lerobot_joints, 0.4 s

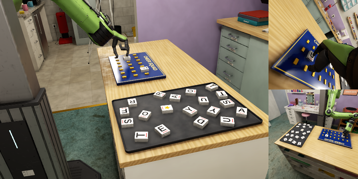R joints -3 37 100 -110 78, 332 -463 929, -31 1 -95, 6 -100 -3, 26, tips 15 18 124, 15 76 125, 6 43 73, -10 41 65. Torso joints 850. Base. Camera -861 -422 1344, 88 -7 -48, -12 -99 -7
{"j1.pos": -2.6, "j2.pos": 36.9, "j3.pos": 99.7, "j4.pos": -109.9, "j5.pos": 77.6, "grip.pos": 27, "thumb_x.pos": 15.1, "thumb_y.pos": 18.3, "thumb_z.pos": 124.1, "index_x.pos": 14.7, "index_y.pos": 75.8, "index_z.pos": 125.1, "middle_x.pos": 6.3, "middle_y.pos": 43.4, "middle_z.pos": 72.6, "ring_x.pos": -10.3, "ring_y.pos": 40.5, "ring_z.pos": 64.8, "t1.pos": 850.1, "forward.pos": 0.0, "left.pos": 0.0, "turn_left.pos": 0.0}

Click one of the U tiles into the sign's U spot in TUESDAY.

{"j1.pos": -2.0, "j2.pos": 34.8, "j3.pos": 95.3, "j4.pos": -106.7, "j5.pos": 76.7, "grip.pos": 28, "thumb_x.pos": 15.2, "thumb_y.pos": 18.6, "thumb_z.pos": 124.2, "index_x.pos": 14.7, "index_y.pos": 75.9, "index_z.pos": 125.1, "middle_x.pos": 6.3, "middle_y.pos": 43.4, "middle_z.pos": 74.4, "ring_x.pos": -10.3, "ring_y.pos": 40.6, "ring_z.pos": 65.3, "t1.pos": 849.7, "forward.pos": 0.0, "left.pos": 0.0, "turn_left.pos": 0.0}
